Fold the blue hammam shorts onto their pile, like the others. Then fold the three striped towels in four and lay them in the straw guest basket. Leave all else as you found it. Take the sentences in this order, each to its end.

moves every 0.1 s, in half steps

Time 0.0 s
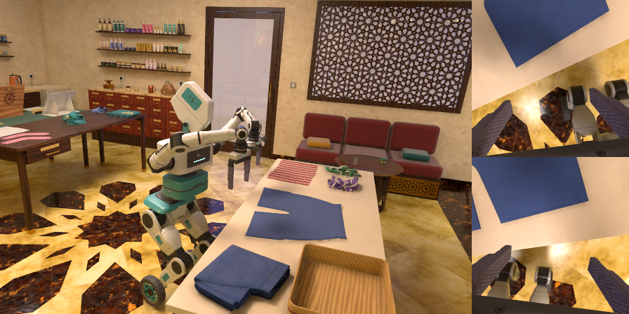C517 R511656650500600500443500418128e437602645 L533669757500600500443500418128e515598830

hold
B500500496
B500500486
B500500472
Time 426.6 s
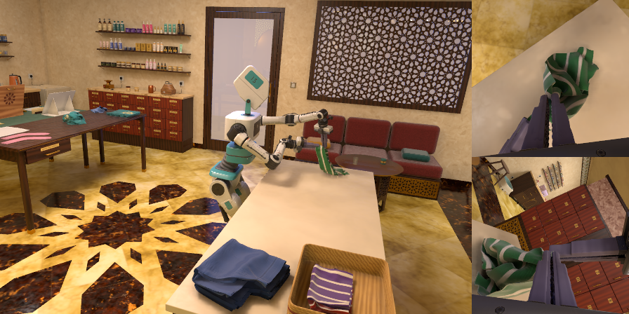C517 R661656860600503508507415447002e568667785 L672656859525594524570500428016e611617899

L501492502498502501500
R500498500 L502490503498504501500
L503488508500504500500
R501496502 L503486508500504500500
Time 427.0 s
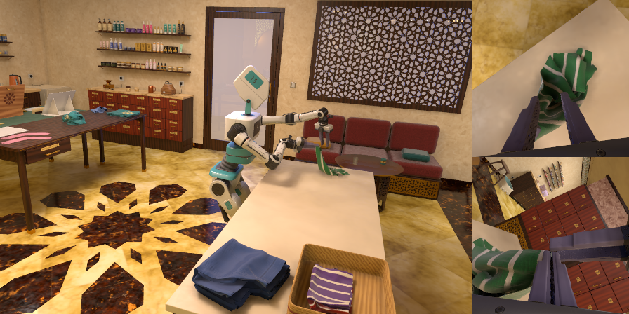C517 R661656860600504508507415447002e568667785 L672654860525594523568500427036e611616899

R501496502499498498500 L503484508500504500500
R501496502 L504484509500506500500
R501496502499500498500 L505482511500506500500e499484516
R501494502499500498500e505492497 L506480515498506501500
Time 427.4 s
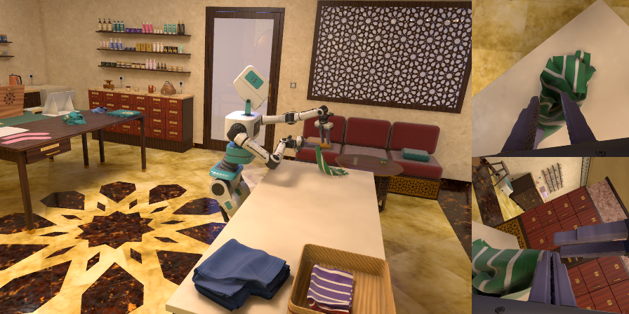C517 R661655860600503509507415448002e569667785 L673650862526594522565500424036e611613901

R501492502498498497500 L506480515498506501500
R503492500 L506480515500506500500
R503492500498498497500 L505480518500508500500
R503490500497498495500 L507480520500510500500
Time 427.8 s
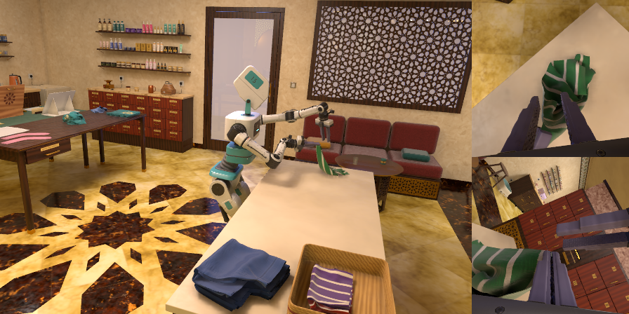C517 R661653861600501510506414449002e569665784 L674646865526594520562500421036e611611905

R506490498495498496500 L507480520500512500500
R509486491494498495500 L509480523500516500500
R509482489491498491500 L509480530500518500500
R511480488489496491500 L510478535502520499500
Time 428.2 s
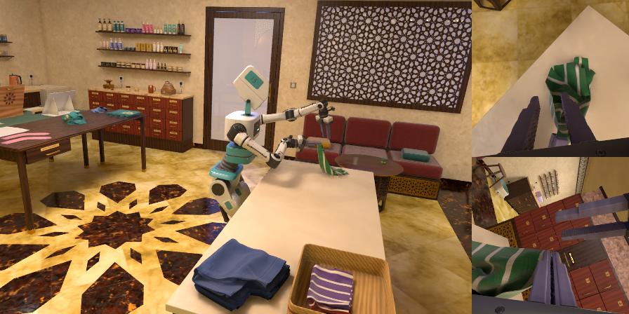C517 R663650859599497511502411454002e570663782 L676642871529594517551500414036e612610911

R514478485486496490500 L509478537502520499500
R516474481485496489500 L509478540502520499500e497490548
R515470480484496487500 L508480543499520498500e498484553
R514468478484496487500 L508478546499520498500e497488551
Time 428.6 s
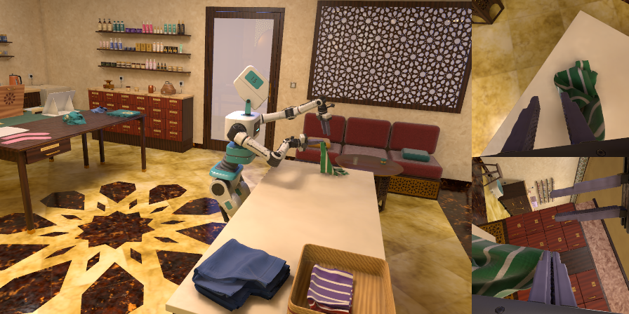C517 R666645856599491515497407462002e570659777 L678637878532594513539500408036e612608921

R515466477481496487500 L506478547500520500500e495494545
R514466475478494486500 L508480546502520499500e494496541
R513464474477494485500 L508480546502518499500e493496539
R510460473476494483500 L505480545502520499500
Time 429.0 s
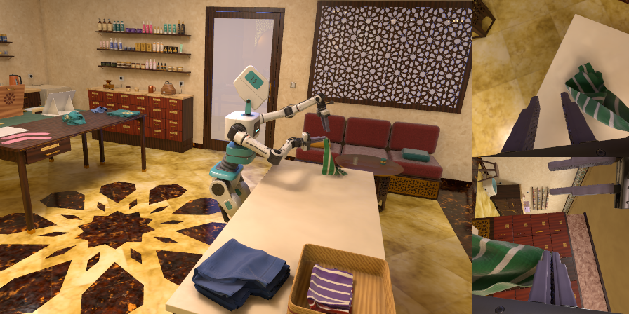C517 R669637850596483521488403479002e569653769 L680632890534594508523500403036e611607930

R510458473475496481500 L504482544500520500500
R509458474473496482500 L503486539500520500500
R506458474473494482500 L500488534500520497500
R503458476470494482500e489460464 L499488530500518497500
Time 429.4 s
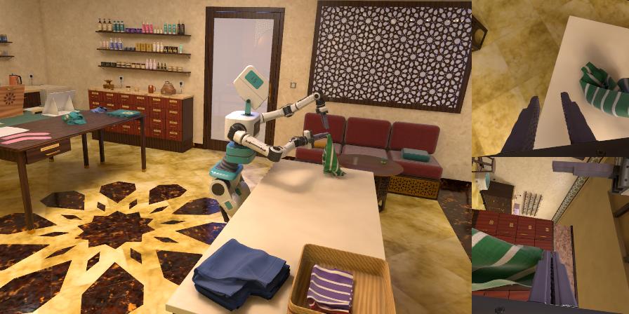C517 R671628844593476529475403498002e567646762 L681629898536593502508500400036e609607939

R501456477470494482500e489458466 L498490526502518499500
R498456477470496482500e487460468 L497494520500520500500
R495458479470496482500 L494496512499520498500
R493458483469494480500 L491498509499518496500
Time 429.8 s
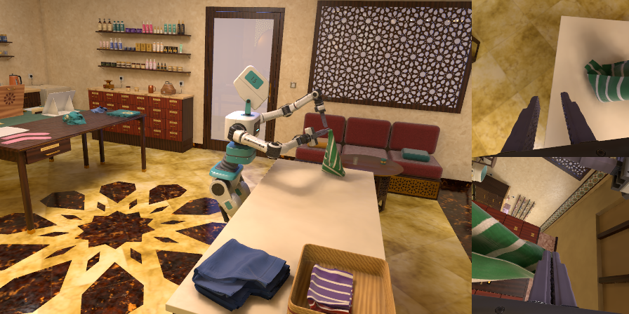C517 R671618839588472538463409519002e564638755 L680627903537593497493500400036e608608944

R491458484467494481500 L490498502498518494500
R488460486467494481500 L490500500498518494500
R486462490467494481500 L488502501497516492500
R485464493467494481500 L488504501495516493500
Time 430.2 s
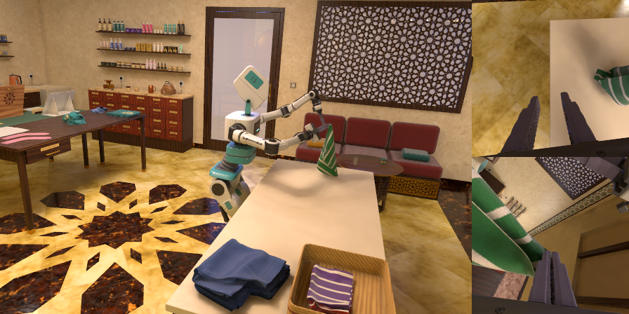C517 R668610836582471550450422538002e560631749 L678627903542590490480499402036e606611951

R484466494467494481500 L487504502495516493500
R482468498470494482500 L486502500497518492500
R480470502470494482500 L484504499497518492500
R479472508470494482500 L486504500495516493500
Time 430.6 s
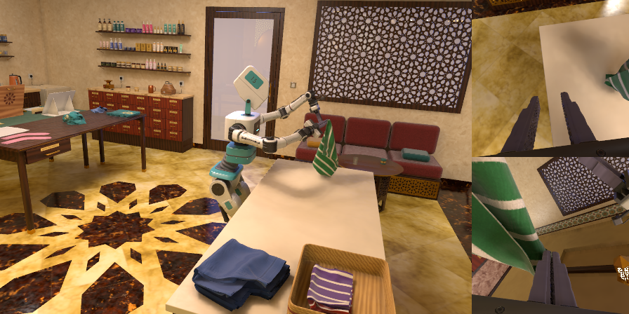C517 R664603836576474560438441552002e557628746 L675628903545588482467498406036e603615958

R478474511470492482500 L484504502495516493500e481512533
R477478516471492484500 L483504500495516493500e477510536
R475480520471492484500 L483506500497518492500e479514532
R473480524471490484500 L483506500497518492500
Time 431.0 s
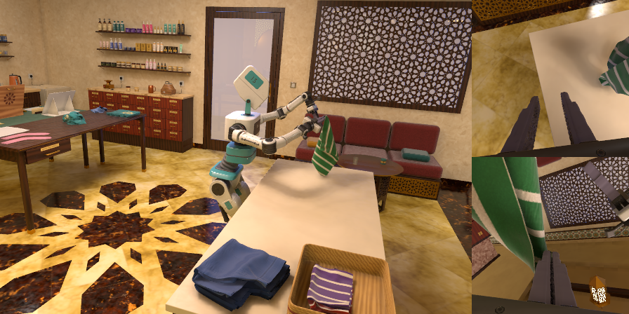C517 R659598839569479569429462559002e557630746 L671629903547584474455497411036e599618965

R476482522471492484500 L483506500495516493500
R477482519473492482500 L483506500495516493500
R477482519472492481500 L481506501497518492500
R480486517470494482500 L482506498496518491500
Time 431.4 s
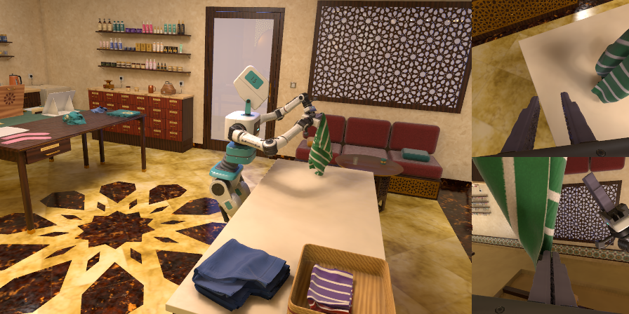C517 R655594843563486576423481561002e559632747 L668630903548581466445497416036e594621971

R482486513470494482500 L483506497495516493500
R483486507471496484500 L482504498495516493500
R485488506471496484500 L482506498497518492500
R485488503468496483500 L483506497497518492500
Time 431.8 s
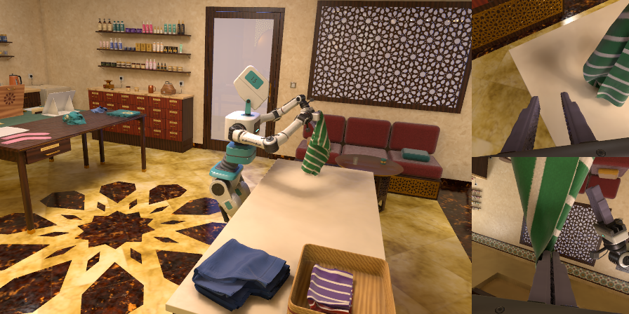C517 R651591846559497581420508559002e559627748 L663631903548577457434499425036e589624976

R487490502467496481500 L486504498494514492500
R490490500467498481500 L486506498493510493500
R492488499471498484500 L485506496493508493500
R496492498483500490500 L490502497
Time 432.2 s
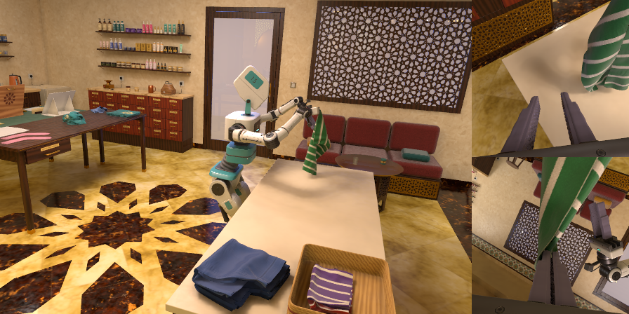C517 R648589846557509581421532552002e560621749 L660632902548571449427500431036e584626981

R499498498
hold
hold
hold
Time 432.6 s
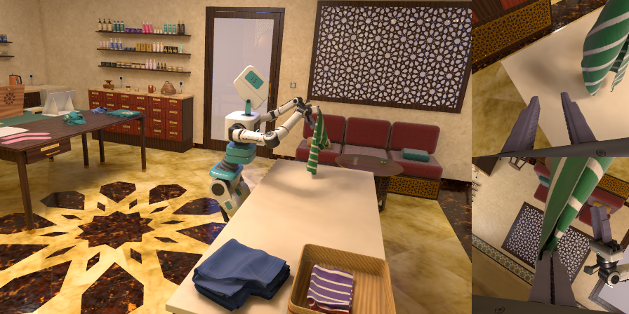C517 R648588845558510581422534552002e560620749 L660632902548571449427500432036e583626981

R498494497485500493500 L492502496496502498500
R494490492472500485500 L486504490492504496500
R493486490467500481500 L482506488490506493500
R496488488466500483500 L481504487491506491500
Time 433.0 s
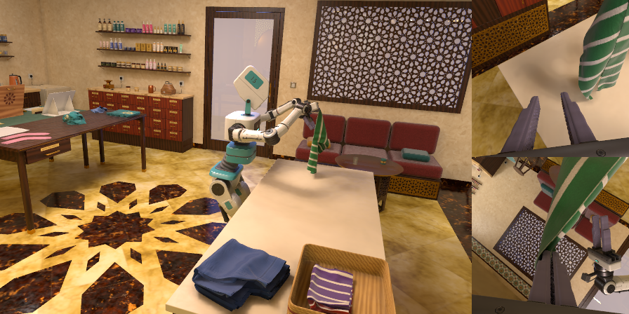C517 R647587844559517579424546546002e560615749 L658633901549568445426499433036e579627984

R498486487467502484500 L481506484493506493500
R497482485467502484500 L482506481491506494500
R497480482467502484500 L481506479491506494500
R497480482467502484500 L478504479491506494500
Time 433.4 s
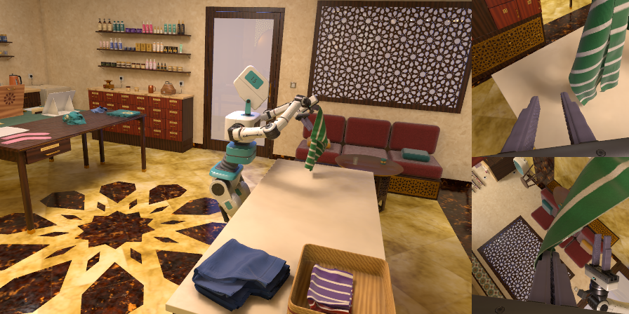C517 R646583841563530572432567531002e559606751 L653635897550561438422499437036e574627988

R498480480467504484500 L478504476491506491500
R497478478467504484500 L480506475491504491500
R497476478468506486500 L480506475491504494500
R497474478466506487500 L479506473491506494500
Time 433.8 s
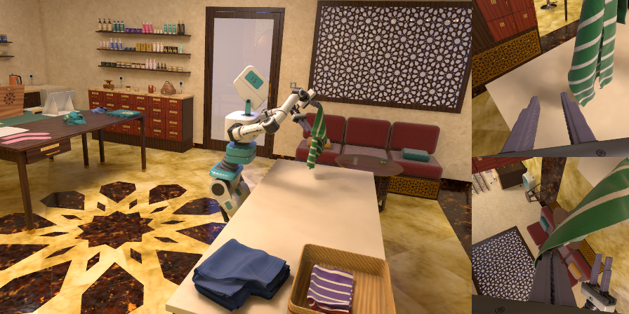C517 R646578836569540561441579514002e557598754 L648636891551554432420499440036e569627990

R495474479468506489500 L480506475493506493500
R495474482470506489500 L480506475493506493500
R495474482473506490500 L482506478492506496500
R495476482476504490500 L485506479493504497500
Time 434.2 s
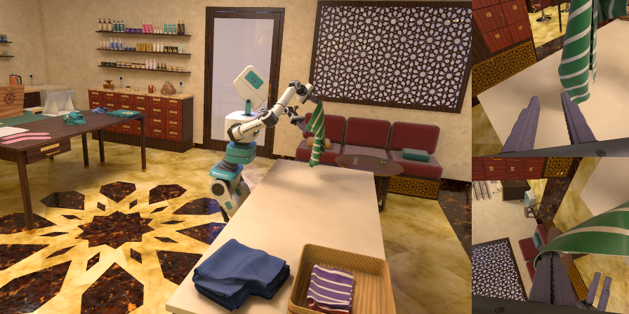C517 R645572832574547548448585498002e555589757 L644637886550547427418499443036e565626992

R495478486479504491500 L486504480495504496500
R494480487481504494500 L487502482495504496500
R493482490484504494500 L490502485495502496500
R494484492487504495500 L491502487497502495500
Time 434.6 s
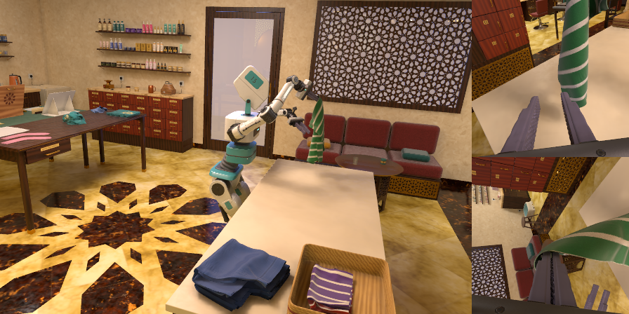C517 R643568829578549539452587487002e553584760 L641638882549543424416499445036e564626992

R495488493488502496500 L492502489498502497500
R497490495490502497500 L494502492
R498494497 L497502495
R499496498497500500500 L498502497
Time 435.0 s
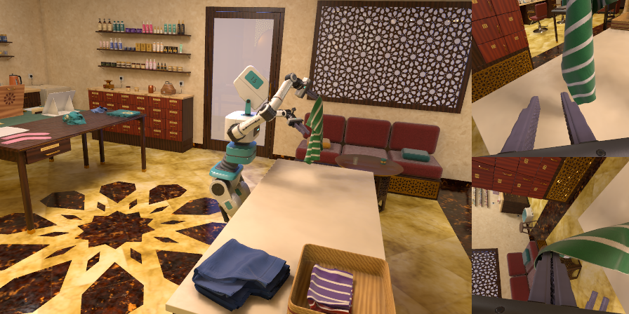C517 R642566828580550534454587481002e552581761 L640638881549541424416500446036e564626992

L499502498499502498500
hold
hold
hold
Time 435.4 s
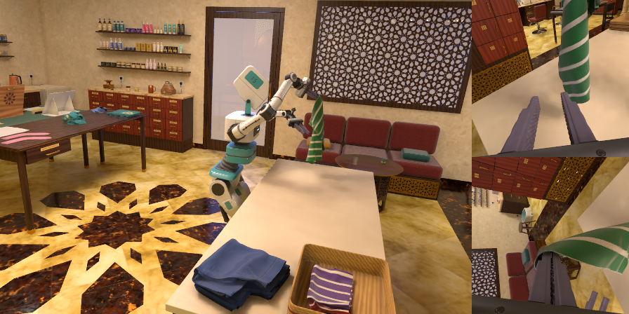C517 R642566828580550534454586481002e552581762 L640638880549541423416500446036e564626992

hold
hold
hold
hold
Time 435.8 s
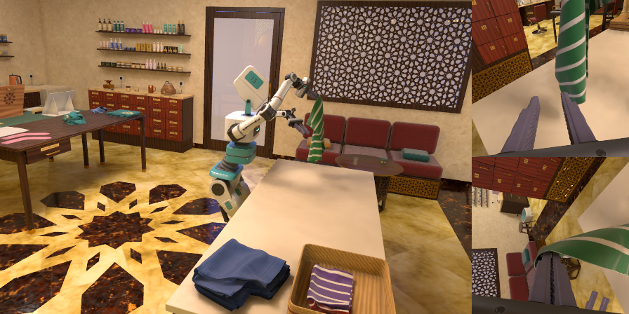C517 R642566828580550534454586481002e552581762 L640638880549541423416500446036e564626992

hold
hold
hold
hold
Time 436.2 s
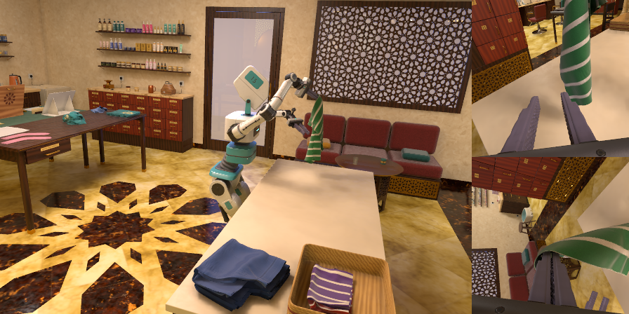C517 R642566828580550534454586481002e552581762 L640638880549541423416500446036e564626992

hold
hold
hold
hold
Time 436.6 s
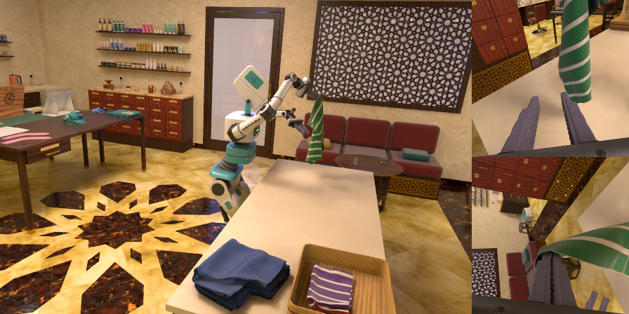C517 R642566828580550534454586481002e552581762 L640638880549541423416500446036e564626992

hold
hold
hold
hold
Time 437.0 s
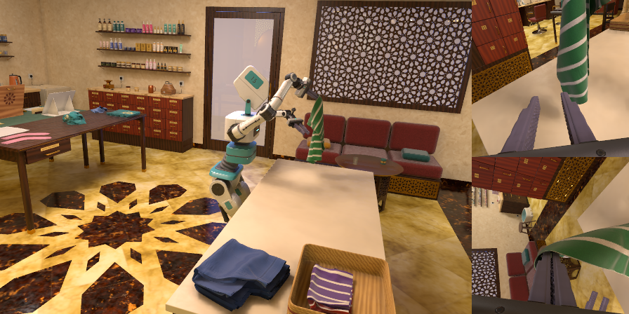C517 R642566828580550534454586481002e552581762 L640638880549541423416500446036e564626992

hold
hold
hold
hold
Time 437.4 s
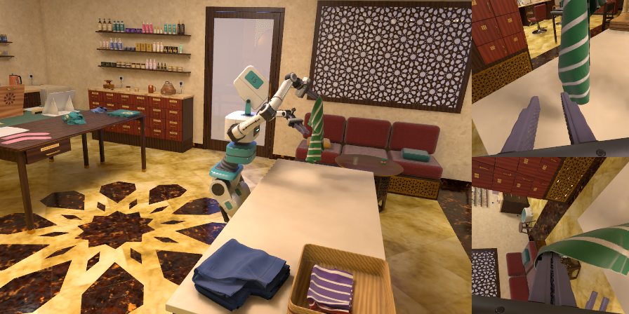C517 R642566828580550534454586481002e552581762 L640638880549541423416500446036e564626992

hold
hold
hold
hold
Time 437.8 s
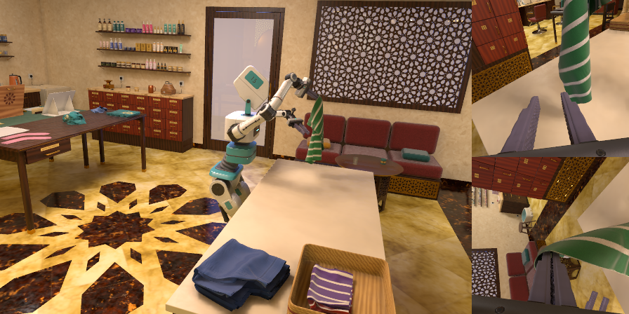C517 R642566828580550534454586481002e552581762 L640638880549541423416500446036e564626992

hold
hold
hold
hold
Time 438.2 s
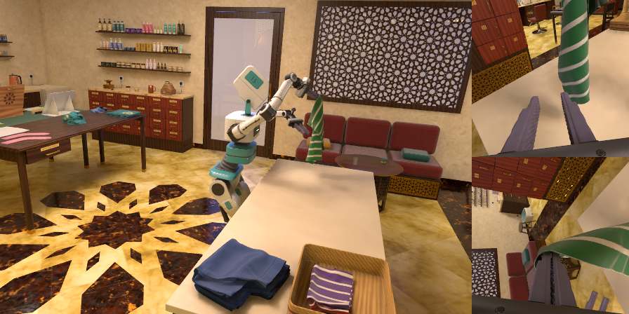C517 R642566828580550534454586481002e552581762 L640638880549541423416500446036e564626992

hold
hold
hold
hold
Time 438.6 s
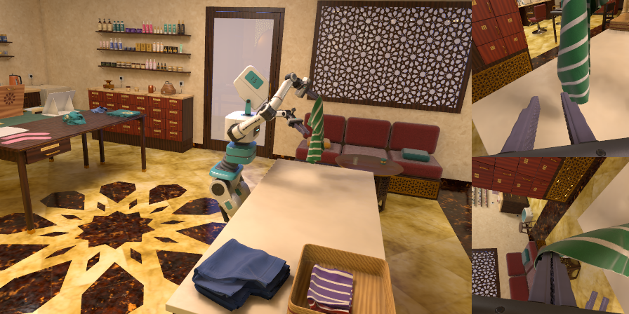C517 R642566828580550534454586481002e552581762 L640638880549541423416500446036e564626992

R492502496498502504500
R483502493497506510500
R471504491494510519500
R462508488492512527500
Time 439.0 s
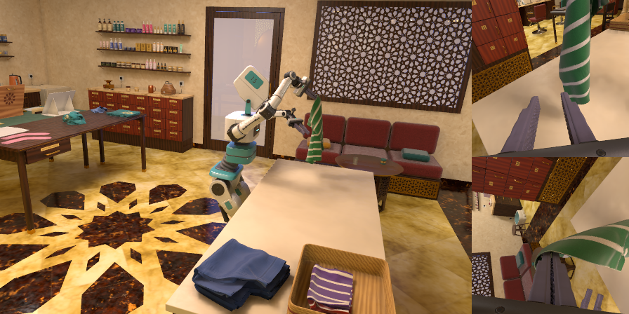C517 R640566827578555531449584481002e551578764 L640638880549541423416500446036e564626992

R454508486491512533500
R450508484491514533500
R448508483491514533500
R448508483490514534500
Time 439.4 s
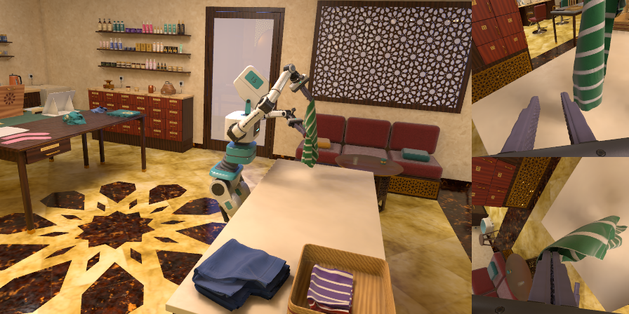C517 R630568824565573520429568483002e550571772 L640638880549541423416500446036e564626992

R450508484490514534500
R450508484490516531500e490470551
R450506484490514531500e483468552
R451504486492512530500e475466554
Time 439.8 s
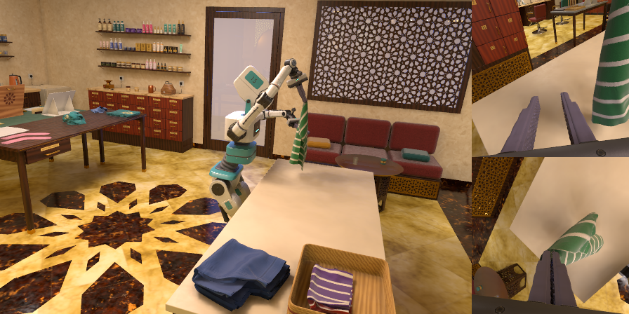C517 R617570820544590507411544488002e547565783 L640638880549541423416500446036e564626992

R463504489493510525500e473470548
R477502492496508515500e474476536
R489500495e484486519
R496498498
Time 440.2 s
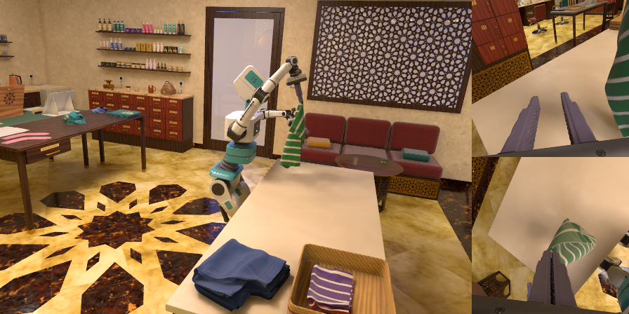C517 R611570818533594503406533492002e542559791 L640638880549541423416500446036e564626992

L500498500
hold
hold
hold
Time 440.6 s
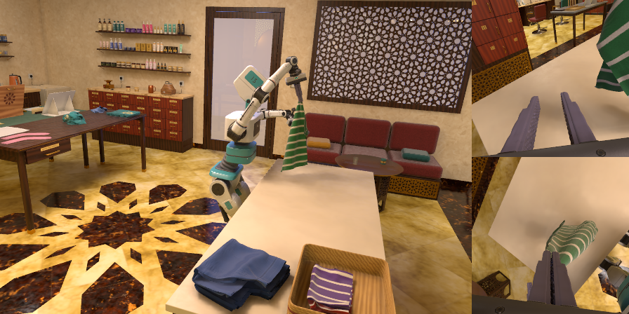C517 R611570818533594503406533492002e542559791 L640638880549541423416500446036e564626992

hold
hold
hold
hold
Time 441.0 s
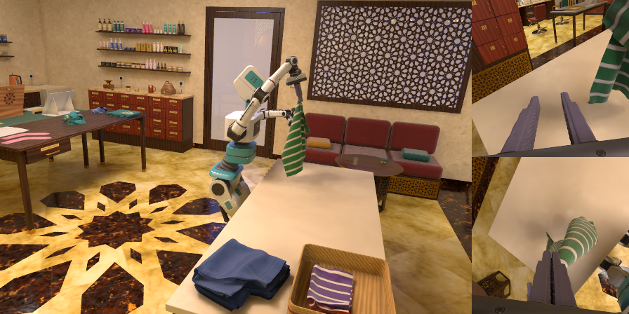C517 R611570818533594503406533492002e542559791 L640638880549541423416500446036e564626992

hold
hold
hold
hold
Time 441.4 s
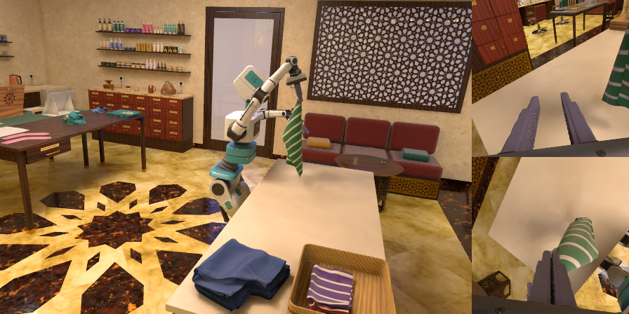C517 R611570818533594503406533492002e542559791 L640638880549541423416500446036e564626992

hold
hold
hold
hold
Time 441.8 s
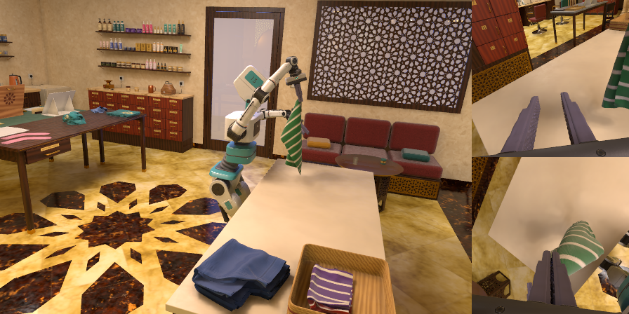C517 R611570818533594503406533492002e542559791 L640638880549541423416500446036e564626992

hold
hold
hold
hold
